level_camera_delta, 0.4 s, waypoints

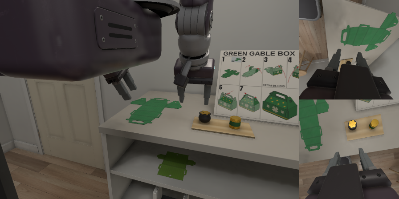R 130 149 478, 16 89 43, 94 0 -35, 60. L -76 159 599, 39 88 25, 27 -37 89, 50. Base. Camera 290, -1 30 95, 100 2 0

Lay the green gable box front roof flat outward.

R500500500500500500500 L505582511471500546500 B500500500
